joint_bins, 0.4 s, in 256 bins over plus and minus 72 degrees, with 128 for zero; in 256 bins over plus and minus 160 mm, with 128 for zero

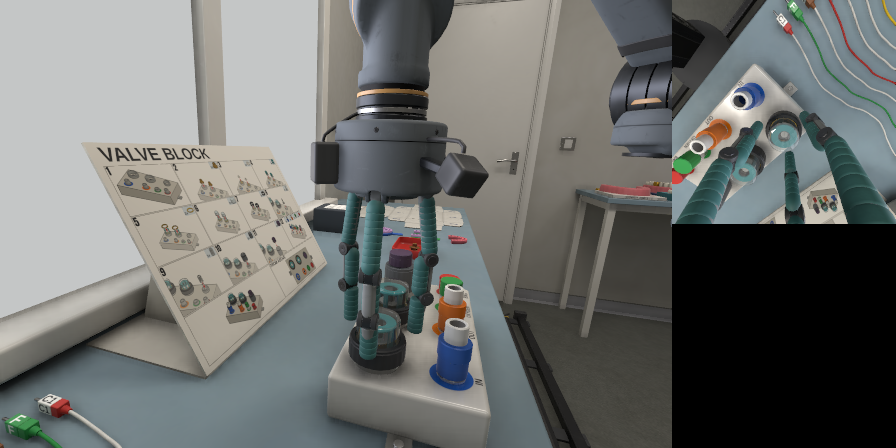R joints 2 -38 42 97 -12 48 26, 538 226 94, -1 0 -100, 6 100 0, 66. Torso joints 773. Camera 496 542 269, 27 -94 -22, -96 -28 3

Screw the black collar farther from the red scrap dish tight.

127 128 128 128 127 128 129 66 128
